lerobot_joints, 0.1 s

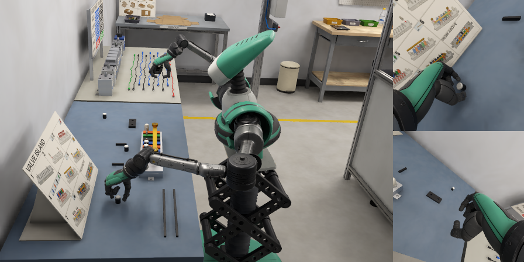R joints 116 105 -72 123 94 -85 19, 380 -418 224, 0 2 -100, 100 0 0, 16, tips 17 25 106, 17 68 108, 7 44 74, -10 40 66, -21 39 59. L joints 87 80 -82 106 83 -50 7, 535 338 25, 0 0 -100, -94 35 0, 19, tips 15 -23 124, 15 -71 126, 6 -44 74, -10 -40 66, -22 -39 60. Torso joints 215. Base. Camera 421 1564 897, -11 -89 -44, -99 9 7
{"right_j1.pos": 116.1, "right_j2.pos": 105.5, "right_j3.pos": -72.5, "right_j4.pos": 122.9, "right_j5.pos": 93.9, "right_j6.pos": -85.2, "right_j7.pos": 18.8, "right_grip.pos": 16, "right_thumb_x.pos": 17.2, "right_thumb_y.pos": 25.2, "right_thumb_z.pos": 106.3, "right_index_x.pos": 17.4, "right_index_y.pos": 68.2, "right_index_z.pos": 107.9, "right_middle_x.pos": 6.6, "right_middle_y.pos": 43.7, "right_middle_z.pos": 73.6, "right_ring_x.pos": -9.7, "right_ring_y.pos": 40.0, "right_ring_z.pos": 66.2, "right_little_x.pos": -21.5, "right_little_y.pos": 39.4, "right_little_z.pos": 59.3, "left_j1.pos": 87.0, "left_j2.pos": 80.1, "left_j3.pos": -81.5, "left_j4.pos": 105.6, "left_j5.pos": 83.1, "left_j6.pos": -50.3, "left_j7.pos": 6.6, "left_grip.pos": 20, "left_thumb_x.pos": 15.1, "left_thumb_y.pos": -22.8, "left_thumb_z.pos": 124.5, "left_index_x.pos": 15.5, "left_index_y.pos": -71.1, "left_index_z.pos": 125.7, "left_middle_x.pos": 6.3, "left_middle_y.pos": -43.5, "left_middle_z.pos": 74.2, "left_ring_x.pos": -9.6, "left_ring_y.pos": -40.4, "left_ring_z.pos": 66.2, "left_little_x.pos": -21.6, "left_little_y.pos": -39.1, "left_little_z.pos": 59.9, "t1.pos": 215.0, "forward.pos": 0.0, "left.pos": 0.0, "turn_left.pos": 0.0}

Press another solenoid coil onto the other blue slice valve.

{"right_j1.pos": 116.1, "right_j2.pos": 105.5, "right_j3.pos": -72.5, "right_j4.pos": 123.0, "right_j5.pos": 93.9, "right_j6.pos": -85.2, "right_j7.pos": 18.8, "right_grip.pos": 17, "right_thumb_x.pos": 17.2, "right_thumb_y.pos": 25.2, "right_thumb_z.pos": 106.2, "right_index_x.pos": 17.3, "right_index_y.pos": 68.2, "right_index_z.pos": 107.8, "right_middle_x.pos": 6.6, "right_middle_y.pos": 43.7, "right_middle_z.pos": 73.3, "right_ring_x.pos": -9.8, "right_ring_y.pos": 39.9, "right_ring_z.pos": 65.5, "right_little_x.pos": -21.0, "right_little_y.pos": 39.5, "right_little_z.pos": 59.4, "left_j1.pos": 87.0, "left_j2.pos": 80.1, "left_j3.pos": -81.5, "left_j4.pos": 105.7, "left_j5.pos": 83.1, "left_j6.pos": -50.3, "left_j7.pos": 6.6, "left_grip.pos": 12, "left_thumb_x.pos": 15.1, "left_thumb_y.pos": -28.8, "left_thumb_z.pos": 124.5, "left_index_x.pos": 15.5, "left_index_y.pos": -65.1, "left_index_z.pos": 125.7, "left_middle_x.pos": 6.1, "left_middle_y.pos": -44.0, "left_middle_z.pos": 73.6, "left_ring_x.pos": -9.7, "left_ring_y.pos": -40.6, "left_ring_z.pos": 65.5, "left_little_x.pos": -21.3, "left_little_y.pos": -38.4, "left_little_z.pos": 59.4, "t1.pos": 215.0, "forward.pos": 0.0, "left.pos": 0.0, "turn_left.pos": 0.0}
